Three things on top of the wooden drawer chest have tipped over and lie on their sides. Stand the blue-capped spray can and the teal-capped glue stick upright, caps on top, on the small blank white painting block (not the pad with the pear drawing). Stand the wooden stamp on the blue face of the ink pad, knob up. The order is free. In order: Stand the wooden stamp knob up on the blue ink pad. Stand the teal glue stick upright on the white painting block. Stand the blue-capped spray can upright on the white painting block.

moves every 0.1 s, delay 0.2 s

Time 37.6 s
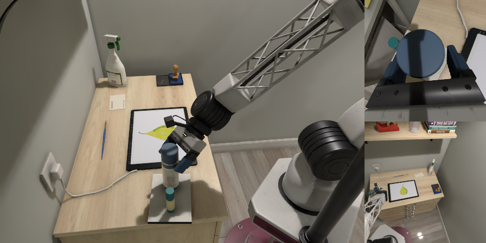C540 R494649376438566457443500582078e639509395

R504491503
R508482506
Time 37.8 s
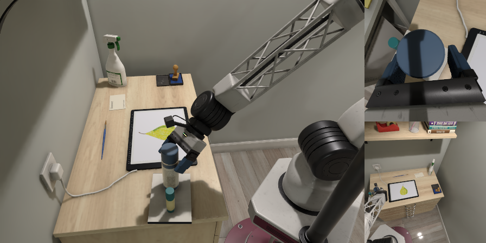C540 R494649376438566457443500582078e639509395

R513469509
R517458512500500500516
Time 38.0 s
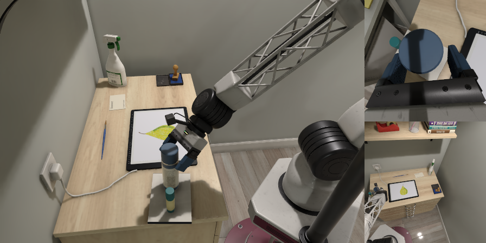C540 R495647376438566457443500582078e640508395

R519453513e542484493
R518453512
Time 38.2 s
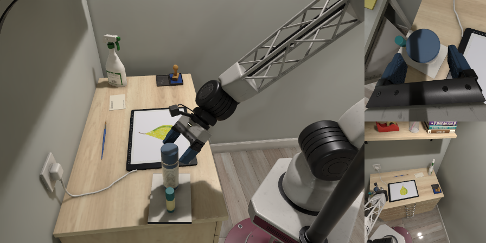C540 R498639379438566457443499582078e646506394

R515460510
R511469508
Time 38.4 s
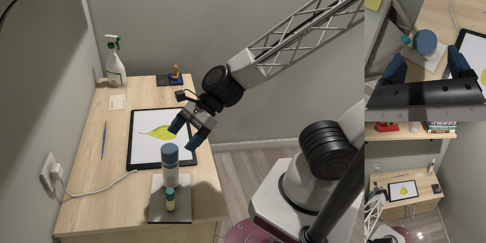C540 R503629381438566458443499582078e656503393

R506482504
hold
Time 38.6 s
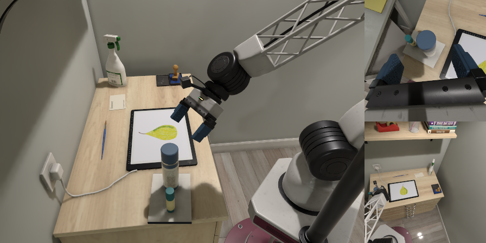C540 R505621383438566458443499582094e664501391

hold
R500500500
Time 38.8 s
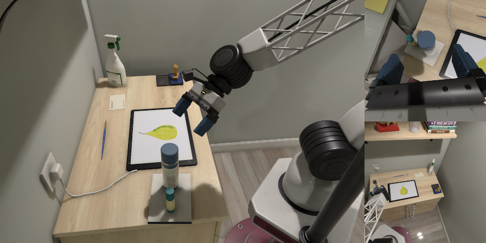C540 R506618384438566458443499582094e668501390

hold
hold
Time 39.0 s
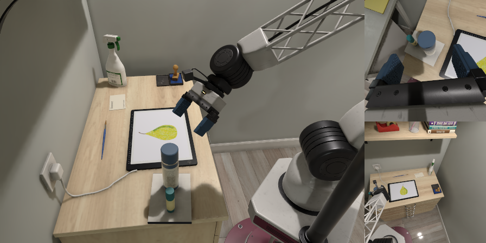C540 R506618384438566458443499582094e668501390

hold
hold
